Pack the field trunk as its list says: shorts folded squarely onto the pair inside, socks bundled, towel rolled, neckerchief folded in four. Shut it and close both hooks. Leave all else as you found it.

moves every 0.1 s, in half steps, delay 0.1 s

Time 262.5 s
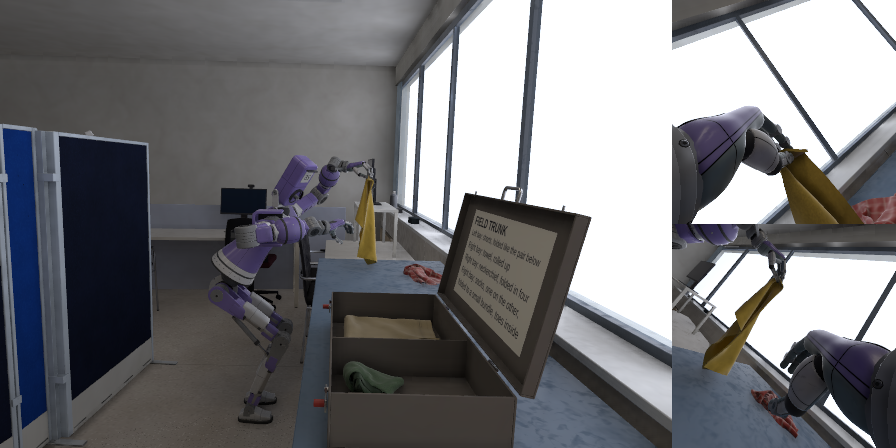C508 R513585771553571547553429546050t515514624i521579625m504579625r487580622e410578703 L545516852565571474434570526000t519454622i524442626m505447624r488449622e475546926

hold
hold
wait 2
L502500502498498498500
L506500504494494498500
L509500509488492497500
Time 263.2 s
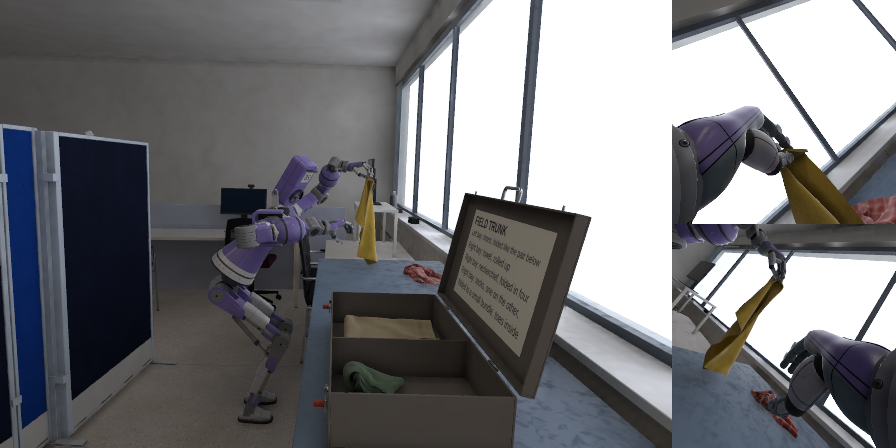C508 R513585771553571547553429546050t515514624i521579625m504579625r487580622e410578703 L545516852566571474434571525000t519454622i524442626m505447624r488449622e475546926

L511498513486490497500
L511498515484488495500
L513500515482486495500
L515500515482484495500
L515500515482484495500m500508496
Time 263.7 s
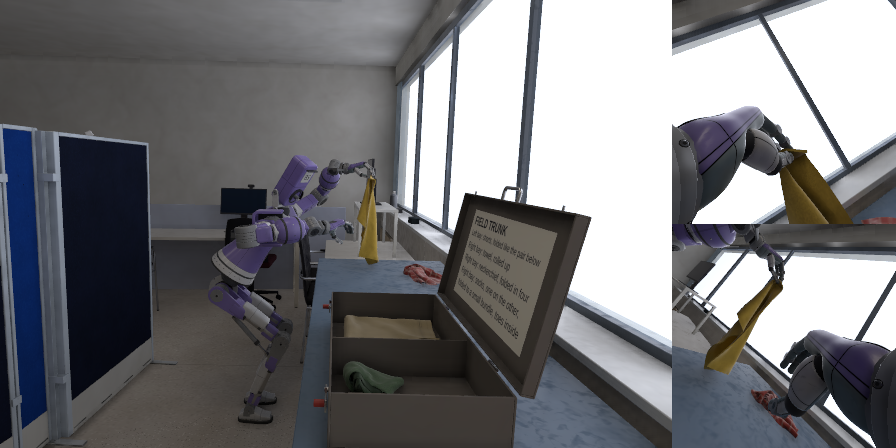C508 R513585771553571547553429546050t515514624i521579625m504579625r487580622e410578703 L548516855571565472435575509000t519454622i524442626m505447624r488449622e475549927

L515500515482486495500
L515500517482486495500
L515500515482486495500
L515500515482486495500
L515498515482486495500
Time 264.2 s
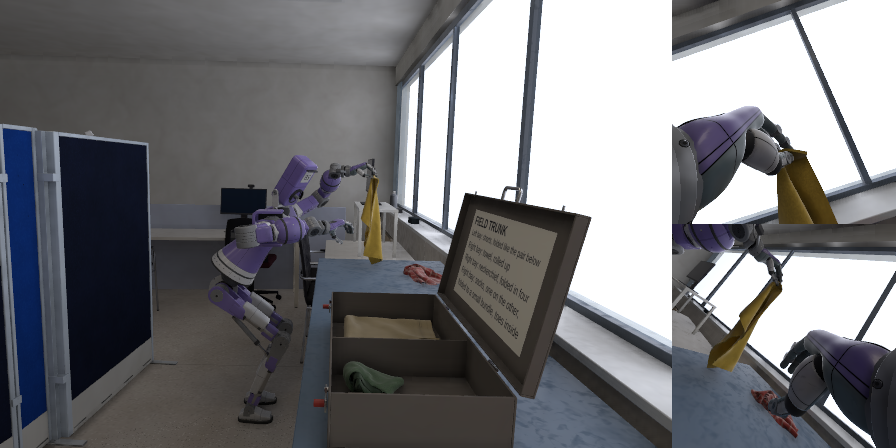C508 R513585771553571547553429546050t515514624i521579625m504579625r487580622e410578703 L553515859577557472439578488000t519454622i524442626m504447624r488449622e477552927

L515498515480484495500
L515500515480484495500
L515500513482486495500e506502494
L515500513482486495500e506502494
L515500515482484495500e506502494
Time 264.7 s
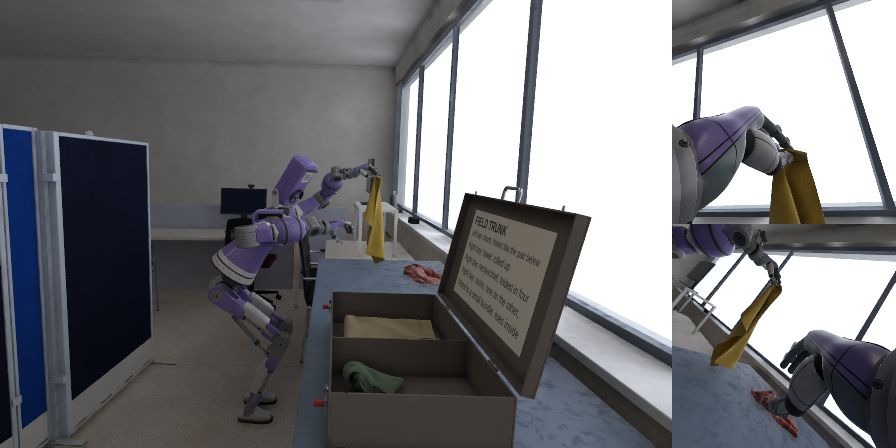C508 R513586771553571547553429546050t515514624i521579625m504579625r487580622e410578703 L557515863584548473445577467000t518454622i524442626m504446624r488449622e479554926

L515500515482484495500t502471483e511506491
L515498515482484495500e513504487
L515500513482486495500
L513500513482486495500
L513500513484486495500
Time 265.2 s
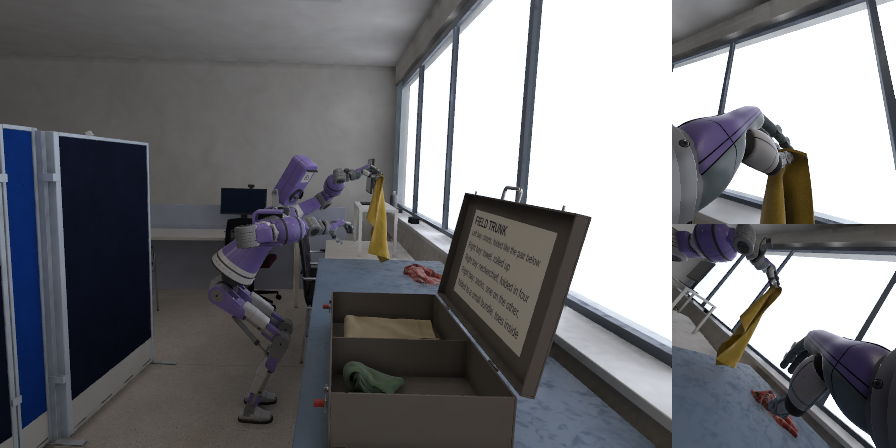C508 R513585771553571547553429546050t515514624i521579625m504579625r487580622e410578703 L561514867589540478455572447000t518454622i524442626m504446624r488449622e481555923

L511498511486488495500
L510500507490492497500
L506500504492496497500
hold
hold
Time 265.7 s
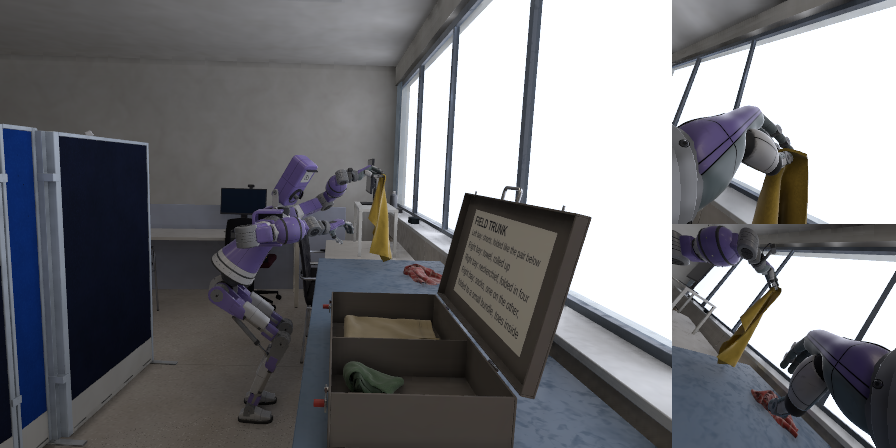C508 R513586771553571547553429546050t515514624i521579625m504579625r487580622e410578703 L564514870592534481462567436000t518454622i524442626m504446624r488449622e484556921

L500500500500498500500
hold
hold
hold
hold
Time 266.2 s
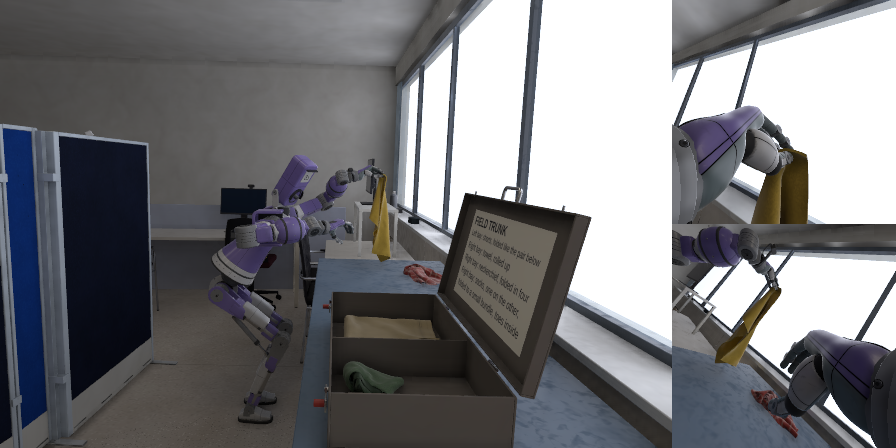C508 R513585771553571547553429546050t515514624i521579625m504579625r487580622e410578703 L564514870592534482463566435000t518454622i524442626m504446624r488449622e484556920

hold
hold
hold
hold
hold
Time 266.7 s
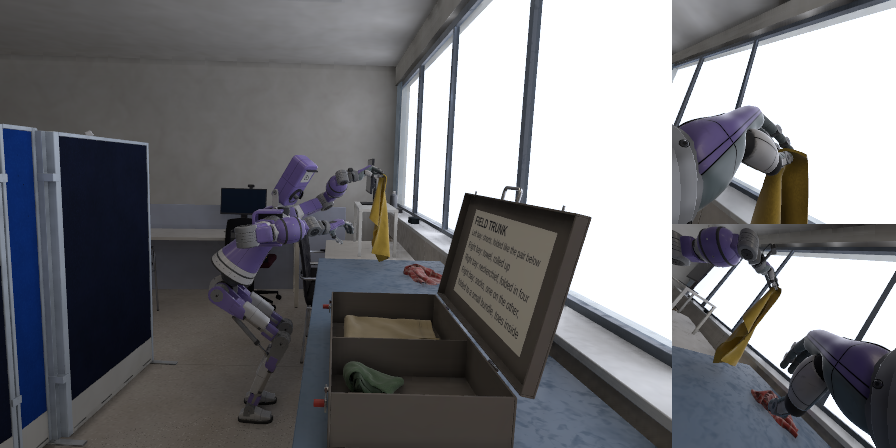C508 R513585771553571547553429546050t515514624i521579625m504579625r487580622e410578703 L564514870592534482463566435000t518454622i524442626m504446624r488449622e484556920

hold
hold
hold
hold
hold
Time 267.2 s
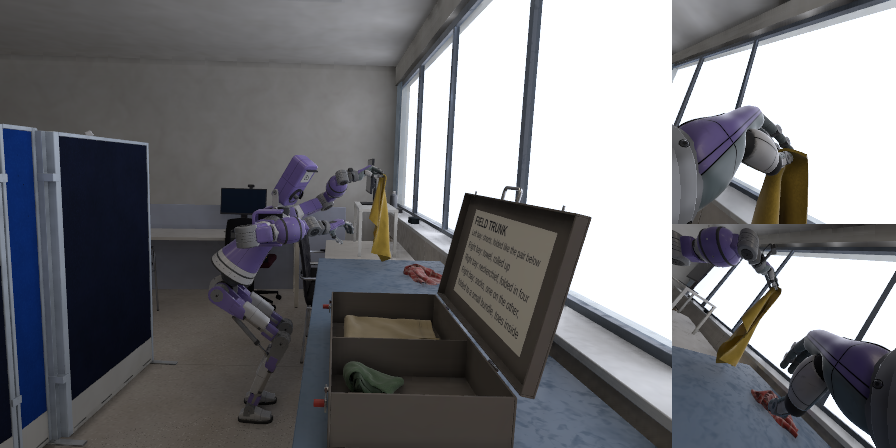C508 R513585771553571547553429546050t515514624i521579625m504579625r487580622e410578703 L564514870592534482463566435000t518454622i524442626m504446624r488449622e484556920

hold
hold
hold
hold
hold
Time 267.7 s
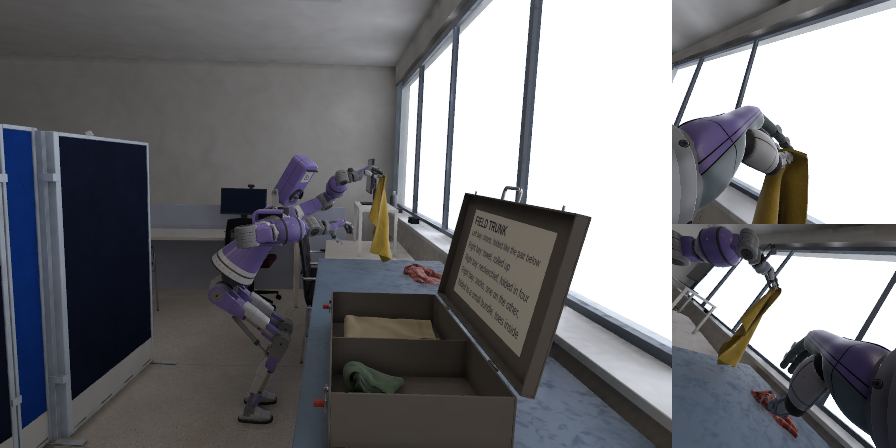C508 R513585771553571547553429546050t515514624i521579625m504579625r487580622e410578703 L564514870592534482463566435000t518454622i524442626m504446624r488449622e484556920

hold
hold
hold
hold
hold
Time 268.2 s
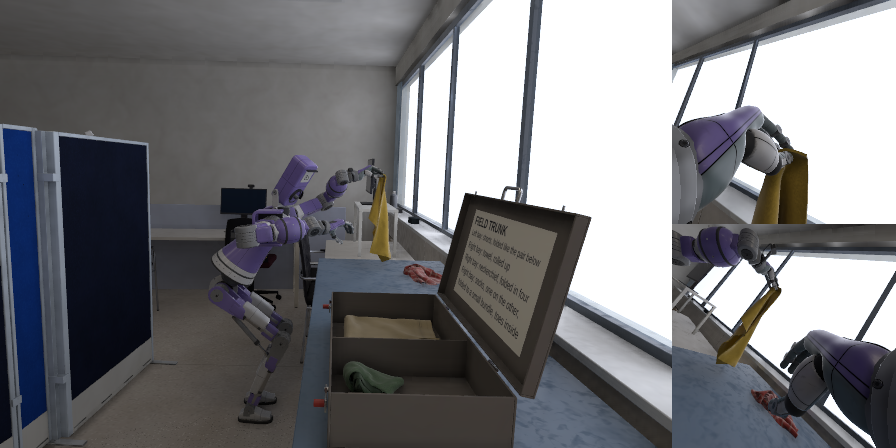C508 R513585771553571547553429546050t515514624i521579625m504579625r487580622e410578703 L564514870592534482463566435000t518454622i524442626m504446624r488449622e484556920

hold
hold
hold
hold
hold
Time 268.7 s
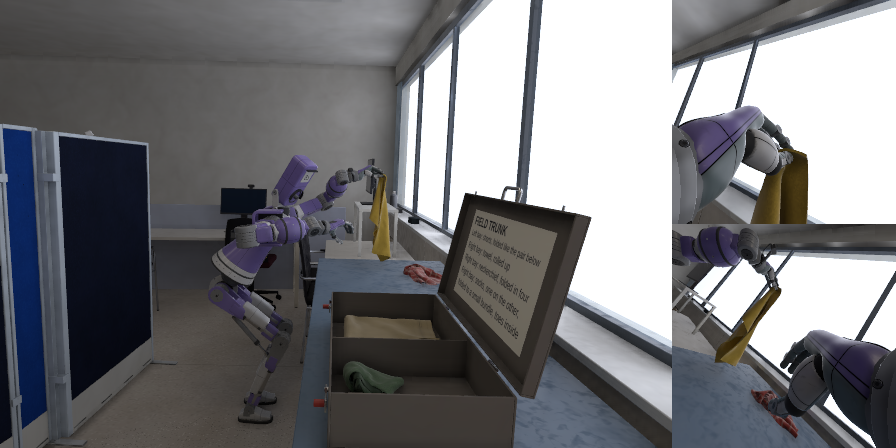C508 R513585771553571547553429546050t515514624i521579625m504579625r487580622e410578703 L564514870592534482463566435000t518454622i524442626m504446624r488449622e484556920

hold
hold
hold
hold
hold
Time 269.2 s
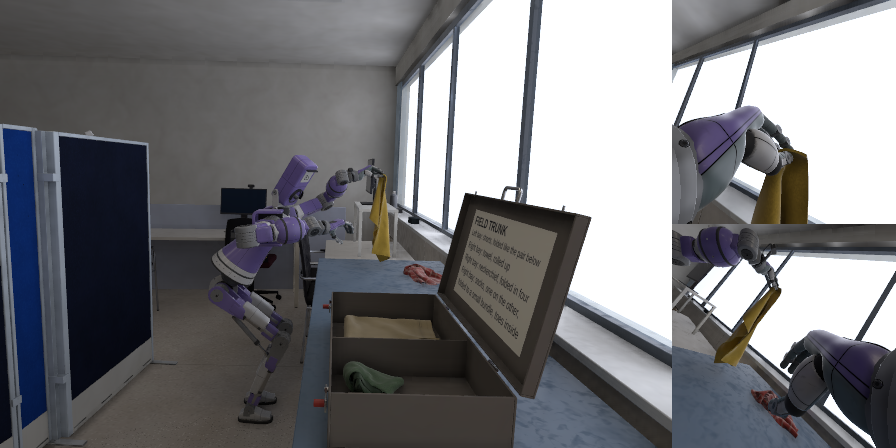C508 R513585771553571547553429546050t515514624i521579625m504579625r487580622e410578703 L564514870592534482463566435000t518454622i524442626m504446624r488449622e484556920

hold
hold
hold
hold
hold
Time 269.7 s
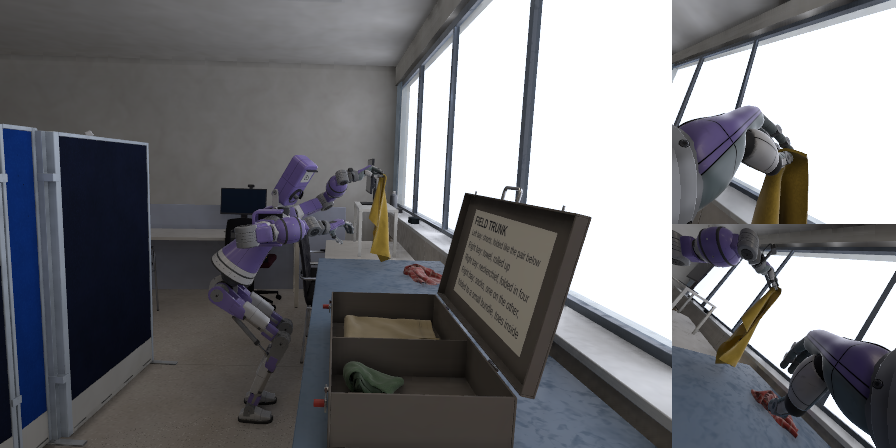C508 R513585771553571547553429546050t515514624i521579625m504579625r487580622e410578703 L564514870592534482463566435000t518454622i524442626m504446624r488449622e484556920

hold
hold
hold
hold
hold
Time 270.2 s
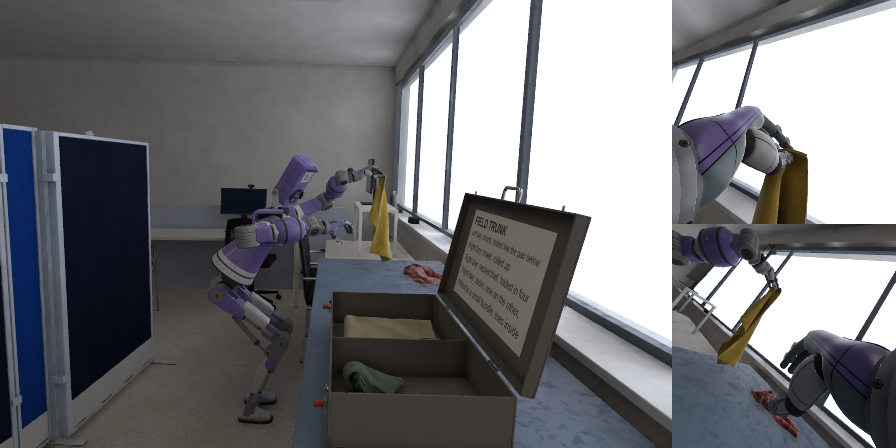C508 R513585771553571547553429546050t515514624i521579625m504579625r487580622e410578703 L564514870592534482463566435000t518454622i524442626m504446624r488449622e484556920

hold
hold
hold
hold
hold
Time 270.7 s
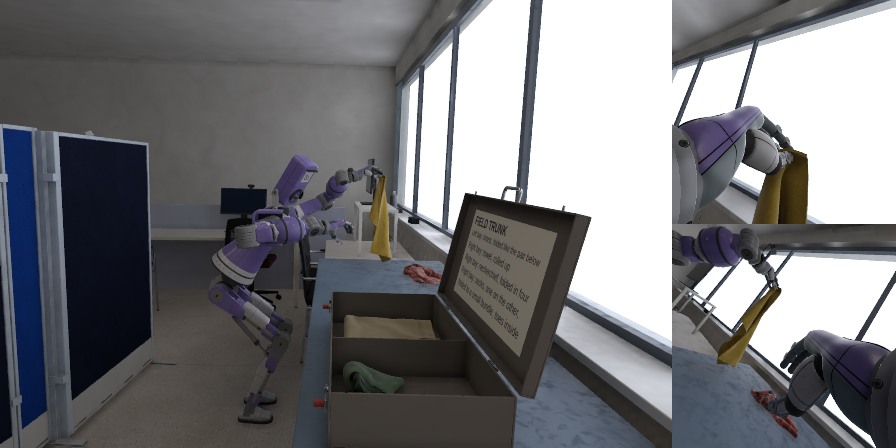C508 R513585771553571547553429546050t515514624i521579625m504579625r487580622e410578703 L564514870592534482463566435000t518454622i524442626m504446624r488449622e484556920

hold
hold
hold
hold
hold
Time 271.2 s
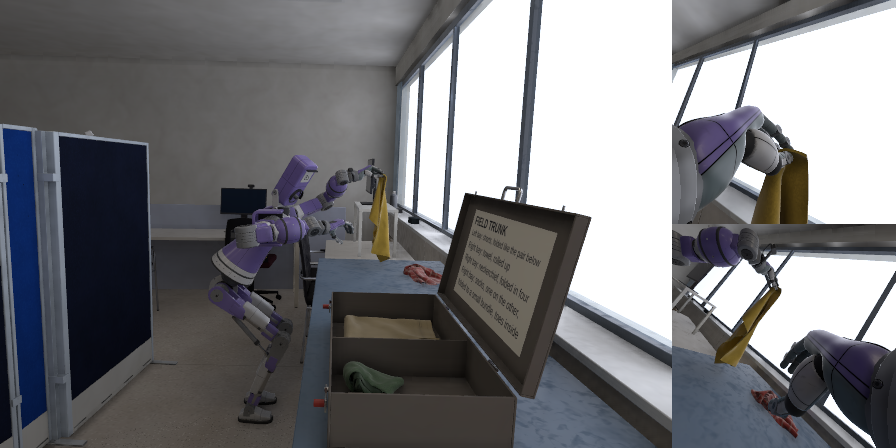C508 R513585771553571547553429546050t515514624i521579625m504579625r487580622e410578703 L564514870592534482463566435000t518454622i524442626m504446624r488449622e484556920

hold
hold
hold
hold
hold
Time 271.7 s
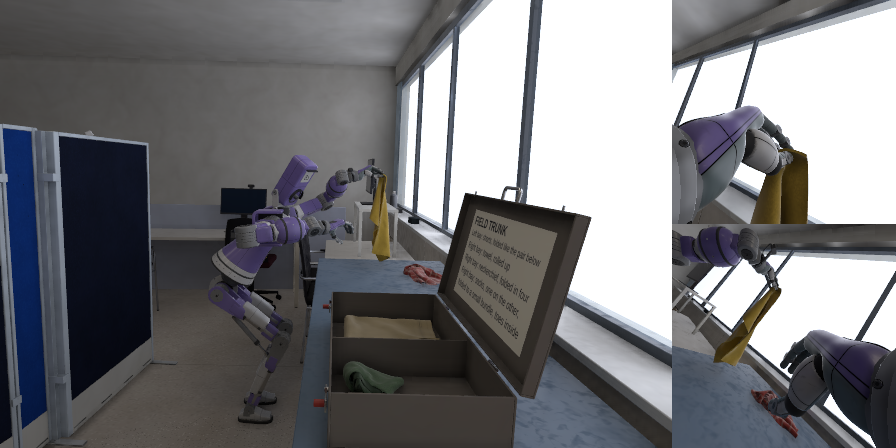C508 R513585771553571547553429546050t515514624i521579625m504579625r487580622e410578703 L564514870592534482463566435000t518454622i524442626m504446624r488449622e484556920

hold
hold
hold
hold
hold
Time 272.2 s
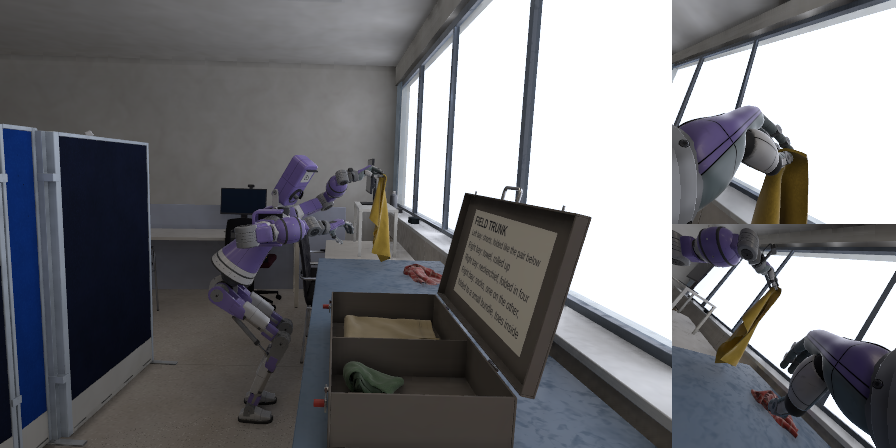C508 R513585771553571547553429546050t515514624i521579625m504579625r487580622e410578703 L564514870592534482463566435000t518454622i524442626m504446624r488449622e484556920

hold
hold
hold
hold
hold
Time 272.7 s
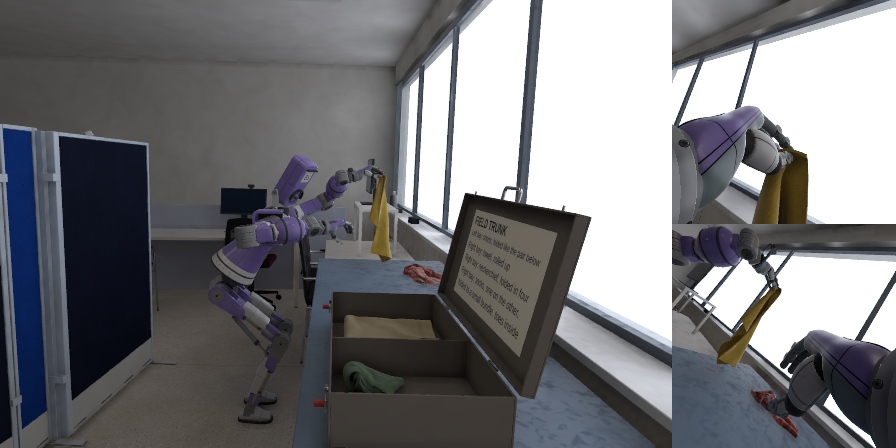C508 R513585771553571547553429546050t515514624i521579625m504579625r487580622e410578703 L564514870592534482463566435000t518454622i524442626m504446624r488449622e484556920

hold
hold
hold
hold
hold
L492506503500500502500
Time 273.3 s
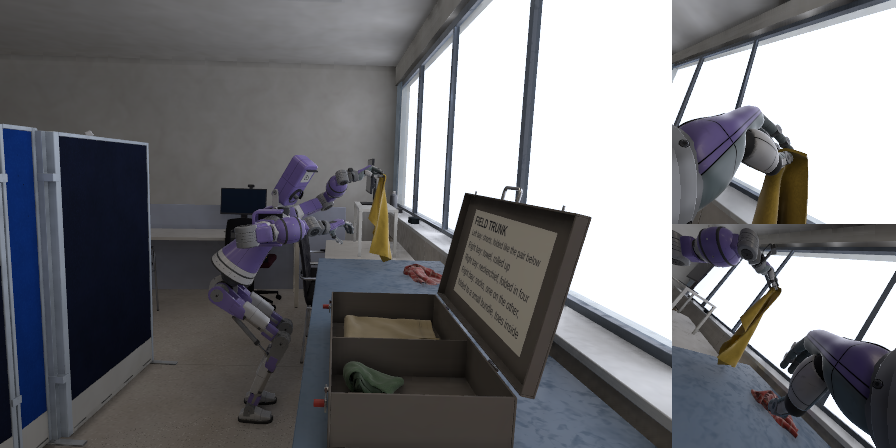C508 R513585771553571547553429546050t515514624i521579625m504579625r487580622e410578703 L564514870592534482463566435000t518454622i524442626m504446624r488449622e484556920

L479512507502498502500
L467522510502496504500
L459528509502496506500e484504521
L453534511502496506500e480500523
L447536514502494506500
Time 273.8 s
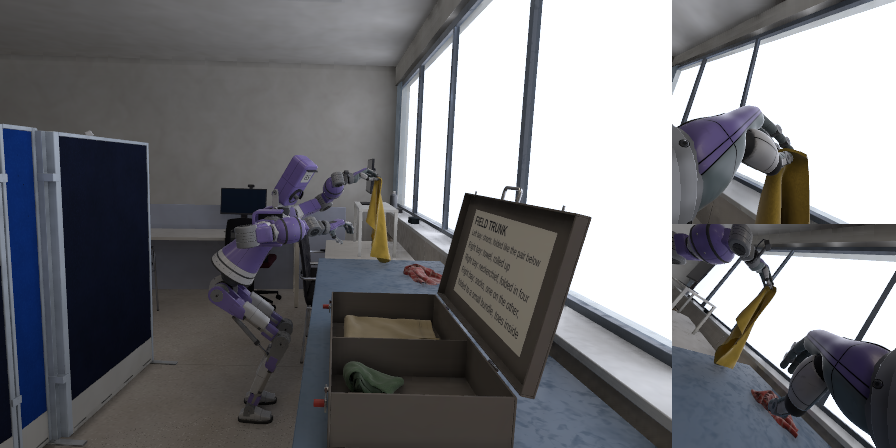C508 R513586771553571547553429546050t515514624i521579625m504579625r487580622e410578703 L557519872592537485462566435000t518454622i524442626m504446624r488449622e482557924

L445538516501494508500
L445540514503494508500
L445538512503492508500
L447538514501492508500
L445538514501494508500e481502519
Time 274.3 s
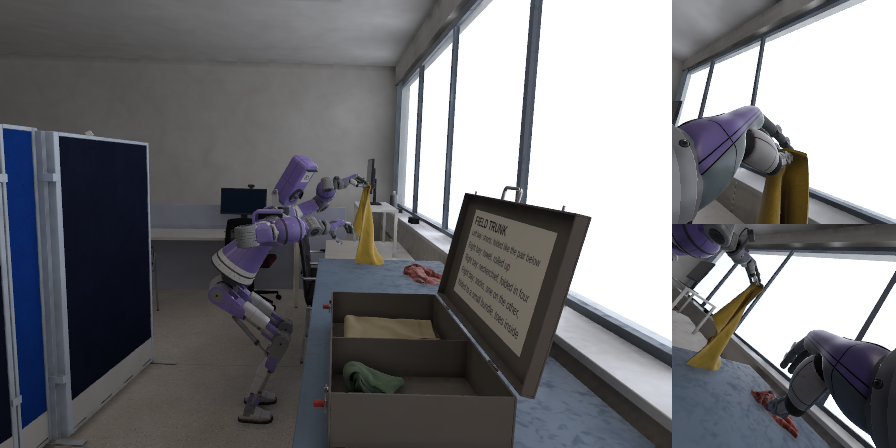C508 R513585771553571547553429546050t515514624i521579625m504579625r487580622e410578703 L542530876590543491462565434000t518454622i524442626m504446624r488449622e477559930

L445538514501494508500e479498518
L445536514503494508500
L447538512503494508500
L447538514501494508500e469482518
L451534512501494508500e448452520
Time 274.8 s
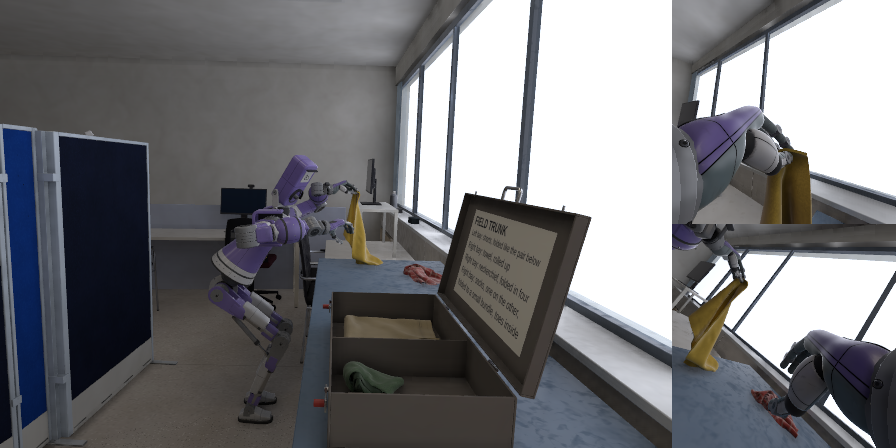C508 R513585771553571547553429546050t515514624i521579625m504579625r487580622e410578703 L527540880587548496462564433000t518454622i524442626m504446624r488449622e472560935

L463522509502494506500e457454513
L484510505
hold
L502500500500500504500
L500500500500500502500
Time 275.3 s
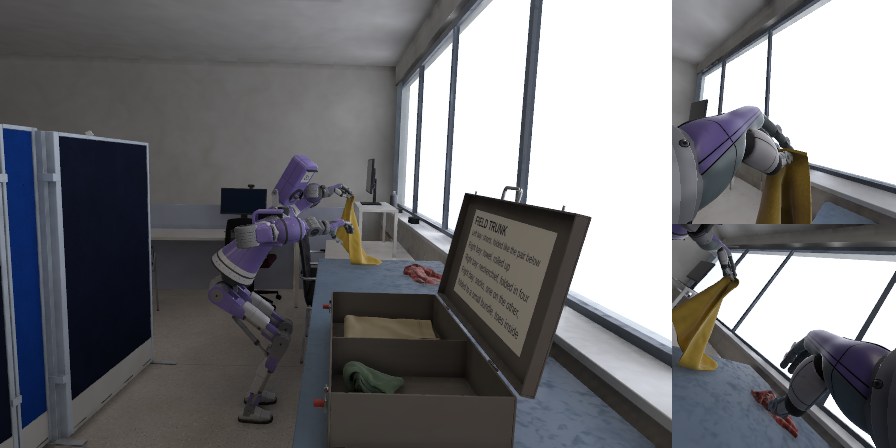C508 R513586771553571547553429546050t515514624i521579625m504579625r487580622e410578703 L521544882586551499462563433000t518454622i524442626m504446624r488449622e464553938

hold
hold
hold
hold
hold
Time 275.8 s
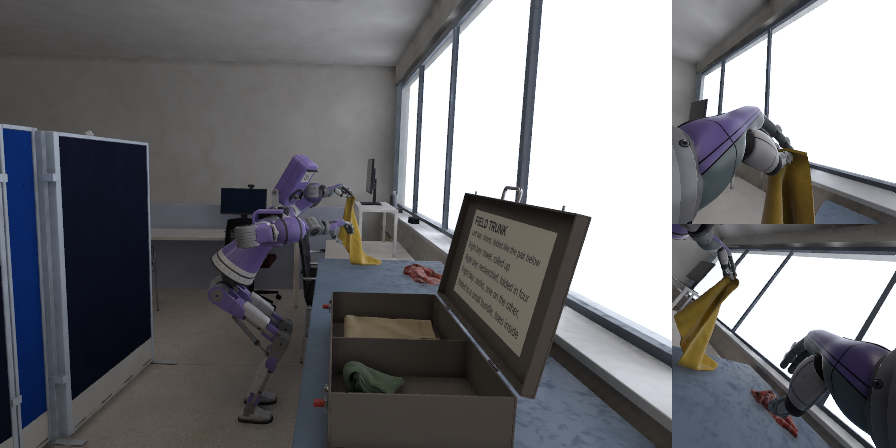C508 R513585771553571547553429546050t515514624i521579625m504579625r487580622e410578703 L521544882586552499461563433000t518454622i524442626m504446624r488449622e464553938

hold
L498500500
hold
hold
hold
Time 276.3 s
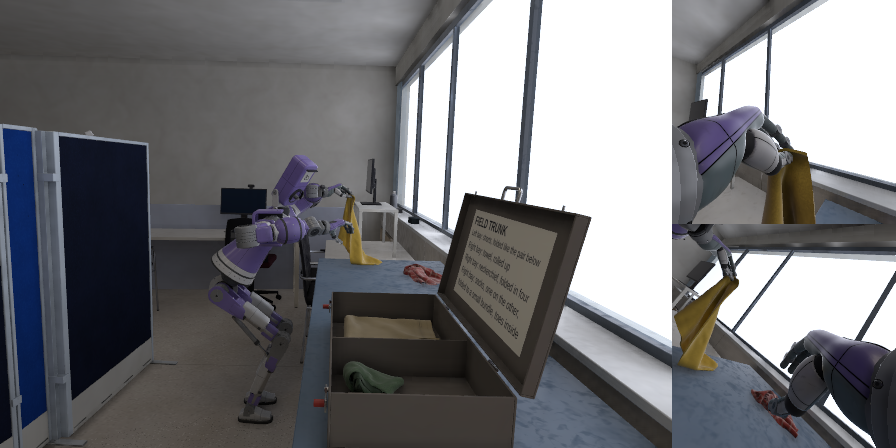C508 R513585771553571547553429546050t515514624i521579625m504579625r487580622e410578703 L521544882586552499461563433000t518454622i524442626m504446624r488449622e464553938

hold
hold
hold
hold
hold
